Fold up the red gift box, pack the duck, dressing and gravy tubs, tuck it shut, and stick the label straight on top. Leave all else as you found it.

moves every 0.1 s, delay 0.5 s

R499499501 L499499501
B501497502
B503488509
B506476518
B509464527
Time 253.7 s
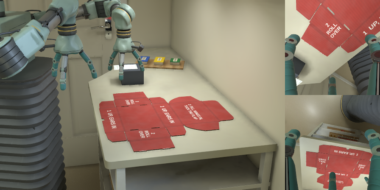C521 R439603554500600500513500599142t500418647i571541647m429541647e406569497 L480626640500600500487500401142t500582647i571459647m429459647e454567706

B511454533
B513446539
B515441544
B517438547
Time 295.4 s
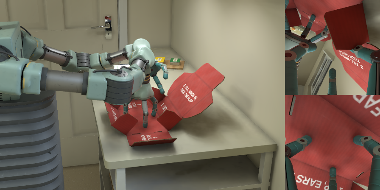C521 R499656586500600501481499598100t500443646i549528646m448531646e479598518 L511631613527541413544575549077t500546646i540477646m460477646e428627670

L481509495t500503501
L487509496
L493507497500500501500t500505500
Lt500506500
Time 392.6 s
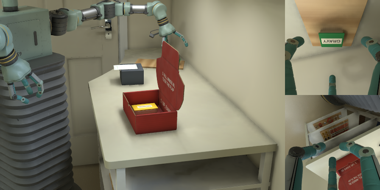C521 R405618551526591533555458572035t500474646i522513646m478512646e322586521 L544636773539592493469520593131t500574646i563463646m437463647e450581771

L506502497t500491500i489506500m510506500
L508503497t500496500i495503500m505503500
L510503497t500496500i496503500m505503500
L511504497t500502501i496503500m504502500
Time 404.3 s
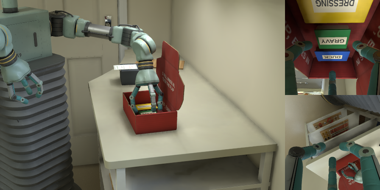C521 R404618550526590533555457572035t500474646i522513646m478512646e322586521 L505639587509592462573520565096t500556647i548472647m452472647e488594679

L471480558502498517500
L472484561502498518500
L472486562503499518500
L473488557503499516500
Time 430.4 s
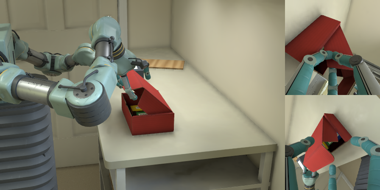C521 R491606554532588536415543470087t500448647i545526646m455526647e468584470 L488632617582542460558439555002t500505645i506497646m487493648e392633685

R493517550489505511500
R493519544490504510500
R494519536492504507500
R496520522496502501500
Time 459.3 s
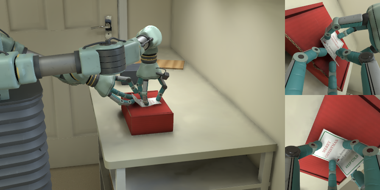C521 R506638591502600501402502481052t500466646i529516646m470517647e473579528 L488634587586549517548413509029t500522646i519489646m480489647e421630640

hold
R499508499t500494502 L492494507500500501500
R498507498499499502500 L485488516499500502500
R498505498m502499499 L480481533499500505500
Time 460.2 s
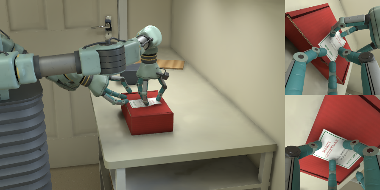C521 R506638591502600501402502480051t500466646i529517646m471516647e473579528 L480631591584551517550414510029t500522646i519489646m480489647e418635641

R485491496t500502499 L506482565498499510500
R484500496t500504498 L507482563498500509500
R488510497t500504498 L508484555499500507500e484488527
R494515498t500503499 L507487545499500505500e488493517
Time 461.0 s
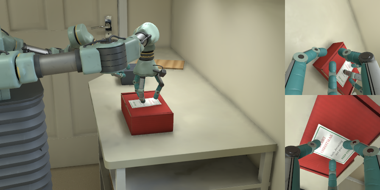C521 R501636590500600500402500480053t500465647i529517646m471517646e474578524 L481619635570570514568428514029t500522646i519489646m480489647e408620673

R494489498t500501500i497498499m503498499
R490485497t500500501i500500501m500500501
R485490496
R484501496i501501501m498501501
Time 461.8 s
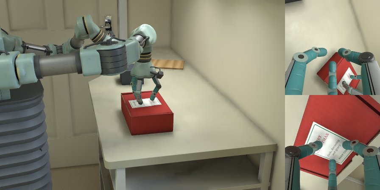C521 R498635589500600500402500480051t500466647i529517647m471517647e474577523 L482618642568572514570430515029t500522646i519489646m480489647e406619675

R498501499t500499500
R498495499t500499500
R498486499t500499500
R497478499
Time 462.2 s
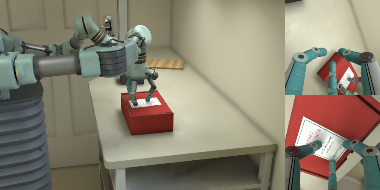C521 R495638589501600500402501480051t500467647i529517647m471517647e474580521 L482618642568572514570430515029t500522646i519489646m480489647e406619675

R497480499 L498498499
R497488499
hold
hold
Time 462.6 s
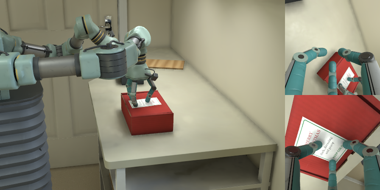C521 R495638589500600500402500480052t500466647i529517647m471517647e474579521 L482618642568572514570430515029t500522646i519489646m480489647e406619675

hold
hold
hold
L497497498
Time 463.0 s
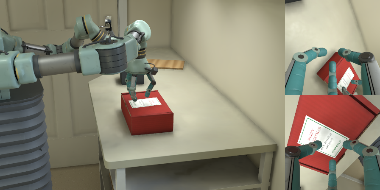C521 R495632589500600500402500480052t500466647i529517647m471517647e474576521 L482618642568572514570430515029t500522646i519489646m480489647e406619675

hold
hold
hold
R512498503501500498500
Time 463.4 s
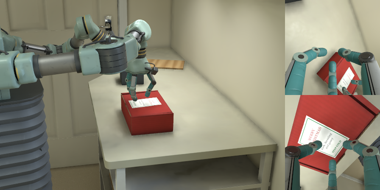C521 R495632589500600500402500480052t500466647i529517647m471517647e474576521 L482618642568572514570430515029t500522646i519489646m480489647e406619675

R525497506501500496500
R538499509501500493500
R542502509501501492500 L499499499
R538507508501500493500
R530511505501500495500
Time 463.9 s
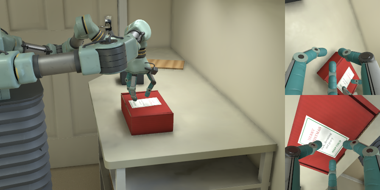C521 R495632589500600500402500480052t500466647i529517647m471517647e474576521 L482618642568572514570430515029t500522646i519489646m480489647e406619675

R518515503
R508516501
R502512500
R500505499
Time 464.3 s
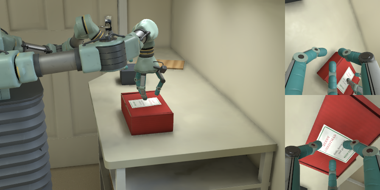C521 R508632592507600501402507481052t500466647i529517647m471517647e473576528 L482618642568572514570430515029t500522646i519489646m480489647e406619675

R500502499
R500496499
R498487499i500499500
R496480498i500499500m500499500
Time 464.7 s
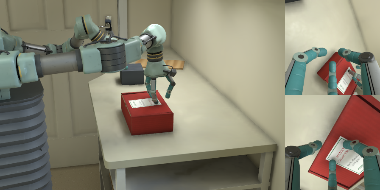C521 R515637593510599502402510481052t500466647i529517647m471517647e473579531 L482618642568572514570430515029t500522646i519489646m480489647e406619675

R495480498
hold
hold
hold
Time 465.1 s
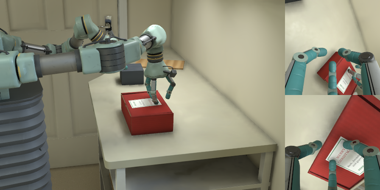C521 R515637593510599502402510480053t500466647i529518647m470517647e473578531 L482618642568572514570430515029t500522646i519489646m480489647e406619675

hold
hold
R493487489
R488476477501500499500
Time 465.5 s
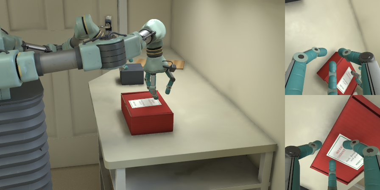C521 R514631593510599502402511480052t500466647i529517647m470517647e473575530 L482618642568572514570430515029t500522646i519489646m480489647e406619675

R481467458501500497500
R476468444501500496500
R473474433501500495500
R473480429501500495500e492497423
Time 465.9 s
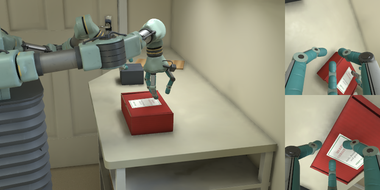C521 R514632593510599502402510480052t500466647i529517647m470517647e473575530 L482618642568572514570430515029t500522646i519489646m480489647e406619675

R473484427501500495500e486500422
R473486429501500495500
R476487437501500495500
R479489449500500496500
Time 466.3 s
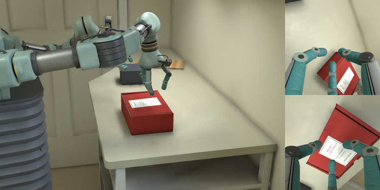C521 R508622579514599503403515481052t500466647i529517647m470517647e473568508 L482618642568572514570430515029t500522646i519489646m480489647e406619675

R487493469
hold
R498499498
hold
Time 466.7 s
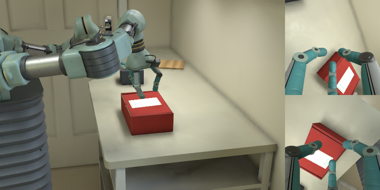C521 R499616554521598505404522481052t500466647i529517647m470517647e466568481 L482618642568572514570430515029t500522646i519489646m480489647e406619675

hold
hold
hold
hold
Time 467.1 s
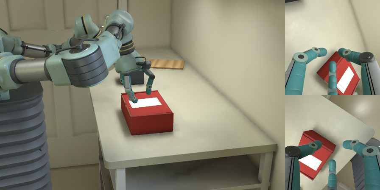C521 R495614543524597505405524481052t500466647i529517647m470517647e463568473 L482618642568572514570430515029t500522646i519489646m480489647e406619675

R498498501
hold
hold
hold
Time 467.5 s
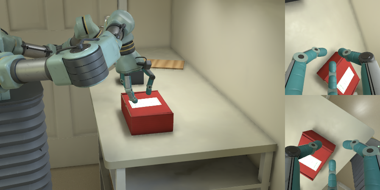C521 R495614543524597505405524481052t500466647i529517647m470517647e463568473 L482618642568572514570430515029t500522646i519489646m480489647e406619675

hold
hold
hold
hold
hold
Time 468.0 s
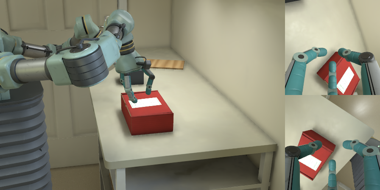C521 R495614543524597504405524481052t500466647i529517647m470517647e463567473 L482618642568572514570430515029t500522646i519489646m480489647e406619675

hold
hold
hold
hold
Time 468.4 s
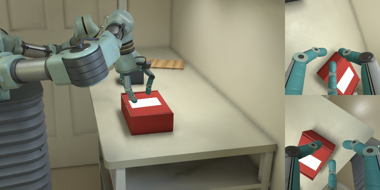C521 R495614543524597505405524481052t500466647i529517647m470517647e463567473 L482618642568572514570430515029t500522646i519489646m480489647e406619675

hold
hold
hold
hold
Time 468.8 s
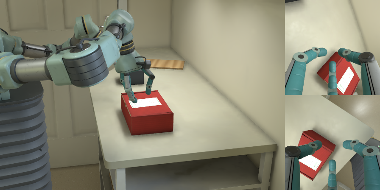C521 R495614543524597505405524481052t500466647i529517647m470517647e463567473 L482618642568572514570430515029t500522646i519489646m480489647e406619675

done
